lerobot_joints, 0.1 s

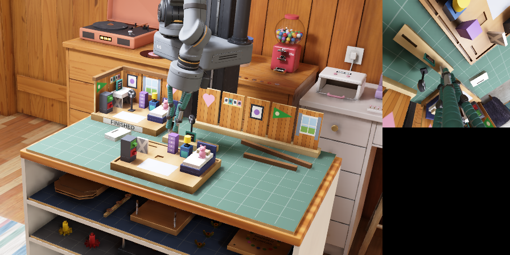R joints -36 -25 37 122 -25 32 -45, 360 323 65, 7 -16 -99, 92 40 0, 11. Torso joints 837. Base. Camera 1321 1458 681, -62 -68 -38, -76 65 7
{"j1.pos": -36.1, "j2.pos": -24.9, "j3.pos": 37.1, "j4.pos": 122.3, "j5.pos": -25.0, "j6.pos": 31.9, "j7.pos": -45.2, "grip.pos": 9, "t1.pos": 836.6, "forward.pos": 0.0, "left.pos": 0.0, "turn_left.pos": 0.0}

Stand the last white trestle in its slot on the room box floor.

{"j1.pos": -35.9, "j2.pos": -23.6, "j3.pos": 35.5, "j4.pos": 119.0, "j5.pos": -23.7, "j6.pos": 38.3, "j7.pos": -51.9, "grip.pos": 7, "t1.pos": 836.6, "forward.pos": -0.1, "left.pos": 0.2, "turn_left.pos": 0.0}
